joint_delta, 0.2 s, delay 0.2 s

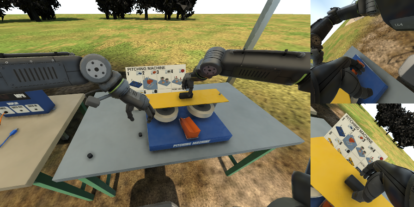R joints 129 54 -122 109 82 -60 54, 549 -228 243, 0 0 -100, 100 7 0, 46, tips 13 10 105, 17 68 106, 3 68 105, -10 68 102, -23 69 92. L joints 119 37 -103 114 133 -53 -34, 383 8 256, 0 0 -100, 18 98 0, 46, tips 13 -10 105, 20 -68 106, 5 -68 105, -8 -34 56, -18 -33 50. Torso joints 644. Base. Camera 137 -12 542, 74 -10 -66, -13 -99 0

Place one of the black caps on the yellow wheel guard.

R577495538544567420521501t500499500i500501500m500501500r500501499l500502499 L548500373551365655721501t500500500i500499500m500500500r500500500l500500500 B500500500
